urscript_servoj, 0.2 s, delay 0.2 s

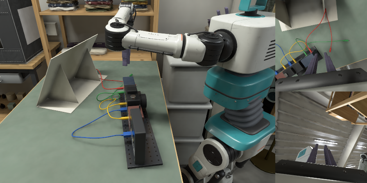R joints -17 8 -8 137 -18 49 -39, 285 -132 406, 16 36 92, 62 69 -37, 26. L joints 97 51 -86 91 -86 105 80, 481 312 162, -6 7 -100, 65 -76 -9, 28. Torso joints 376. Base. Camera -362 783 549, 73 -47 -51, -54 -84 1
servoj([-0.2982, 0.1434, -0.1356, 2.3960, -0.3172, 0.8633, -0.6837]) # right
rq_move(203) # right
servoj([1.6968, 0.8971, -1.5012, 1.5905, -1.5030, 1.8252, 1.4045]) # left
rq_move(200) # left
set_torso([0.376])
set_base([0.000, 0.000, 0.0000])

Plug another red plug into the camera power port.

servoj([-0.2987, 0.1443, -0.1352, 2.3960, -0.3171, 0.8636, -0.6836]) # right
servoj([1.5388, 0.8385, -1.5246, 1.6230, -1.5984, 1.6051, 1.2046]) # left
set_base([0.000, 0.000, 0.0001])
